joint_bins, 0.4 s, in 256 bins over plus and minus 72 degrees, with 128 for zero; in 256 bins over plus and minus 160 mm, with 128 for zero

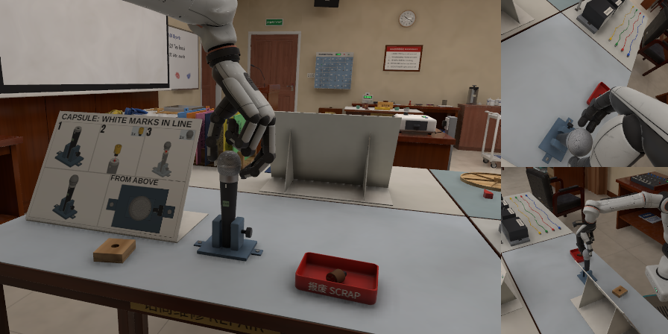R joints -3 13 83 -46 97 44, 616 -1 199, -14 31 -94, 34 -88 -34, 57, tips 21 27 176, 34 106 178, 9 105 178, -14 57 93, -31 55 84. Torso joints 344. Camera 40 -477 364, 78 58 -23, 60 -80 3

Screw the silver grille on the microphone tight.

133 127 130 152 107 58 108 128 128 128 128 128 128 128 128 128 128 128 128 128 128 128 128
